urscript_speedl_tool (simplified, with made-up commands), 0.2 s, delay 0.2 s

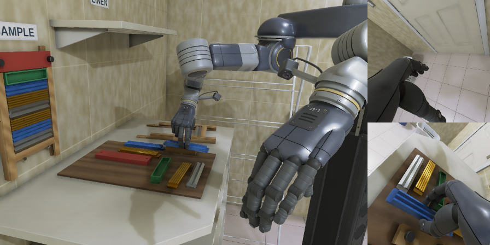R 22 359 949, 0 100 0, -30 0 -95, 27, tips 14 25 124, 24 66 126, 6 67 125, -10 40 59, -21 40 54. L 142 205 334, 0 100 0, 85 0 52, 96, tips 15 12 123, 21 -106 124, 4 -106 125, -13 -107 122, -28 -104 102. Base. Camera 426, 1 28 96, 100 -4 0

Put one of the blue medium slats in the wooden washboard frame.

right: speedl(in_tool([-0.148, -0.110, -0.032, -0.02, 0.01, 0.68]), a=5)
right: rq_move(222)
right: set_thumb([0.000, 0.000, 0.000])
right: set_index([0.000, 0.000, 0.000])
right: set_middle([0.000, 0.000, 0.000])
right: set_ring([0.000, 0.004, -0.005])
right: set_little([-0.002, 0.005, -0.005])
left: speedl(in_tool([0.003, 0.000, -0.001, 0.00, 0.00, 0.00]), a=5)
left: rq_move(0)
left: set_thumb([0.000, 0.000, 0.000])
left: set_index([0.000, 0.000, 0.000])
left: set_middle([0.000, 0.000, 0.000])
left: set_ring([0.000, 0.000, 0.000])
left: set_little([0.000, 0.000, 0.000])
set_base([0.000, 0.000, 0.00])
